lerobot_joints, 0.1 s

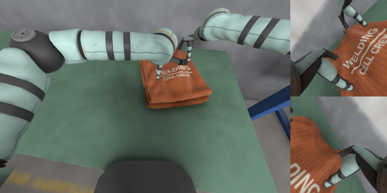R joints 99 62 -86 85 93 -56 52, 666 -195 115, 0 0 -100, 96 27 0, 81, tips 13 -11 103, 18 88 105, 3 89 105. L joints 104 28 -78 92 87 -101 121, 558 -54 115, 1 0 -100, -100 -1 -1, 81, tips 13 10 103, 18 -88 105, 3 -89 105. Torso joints 171. Base. Head 0 45. Camera 187 -1 471, 53 0 -85, 0 -100 0
{"right_j1.pos": 99.0, "right_j2.pos": 61.9, "right_j3.pos": -85.6, "right_j4.pos": 85.0, "right_j5.pos": 93.1, "right_j6.pos": -56.5, "right_j7.pos": 52.2, "right_grip.pos": 100, "right_thumb_x.pos": 12.7, "right_thumb_y.pos": -10.8, "right_thumb_z.pos": 103.1, "right_index_x.pos": 17.6, "right_index_y.pos": 88.2, "right_index_z.pos": 104.6, "right_middle_x.pos": 3.0, "right_middle_y.pos": 89.2, "right_middle_z.pos": 105.2, "left_j1.pos": 103.6, "left_j2.pos": 28.4, "left_j3.pos": -78.0, "left_j4.pos": 92.3, "left_j5.pos": 86.7, "left_j6.pos": -101.1, "left_j7.pos": 120.8, "left_grip.pos": 100, "left_thumb_x.pos": 13.1, "left_thumb_y.pos": 10.3, "left_thumb_z.pos": 102.8, "left_index_x.pos": 17.8, "left_index_y.pos": -87.5, "left_index_z.pos": 104.8, "left_middle_x.pos": 3.2, "left_middle_y.pos": -89.3, "left_middle_z.pos": 105.3, "t1.pos": 171.2, "forward.pos": 0.0, "left.pos": 0.0, "turn_left.pos": 0.0, "pan.pos": 0.0, "tilt.pos": 45.0}

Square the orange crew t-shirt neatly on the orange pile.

{"right_j1.pos": 98.6, "right_j2.pos": 61.2, "right_j3.pos": -85.9, "right_j4.pos": 84.7, "right_j5.pos": 91.7, "right_j6.pos": -56.3, "right_j7.pos": 54.1, "right_grip.pos": 100, "right_thumb_x.pos": 12.8, "right_thumb_y.pos": -10.9, "right_thumb_z.pos": 103.5, "right_index_x.pos": 17.5, "right_index_y.pos": 88.7, "right_index_z.pos": 104.6, "right_middle_x.pos": 3.1, "right_middle_y.pos": 89.5, "right_middle_z.pos": 106.0, "left_j1.pos": 103.2, "left_j2.pos": 27.7, "left_j3.pos": -78.6, "left_j4.pos": 92.2, "left_j5.pos": 86.4, "left_j6.pos": -101.3, "left_j7.pos": 122.0, "left_grip.pos": 100, "left_thumb_x.pos": 13.1, "left_thumb_y.pos": 10.4, "left_thumb_z.pos": 102.8, "left_index_x.pos": 18.0, "left_index_y.pos": -89.0, "left_index_z.pos": 104.0, "left_middle_x.pos": 3.3, "left_middle_y.pos": -89.5, "left_middle_z.pos": 105.3, "t1.pos": 171.2, "forward.pos": 0.0, "left.pos": 0.0, "turn_left.pos": 0.0, "pan.pos": 0.1, "tilt.pos": 44.9}
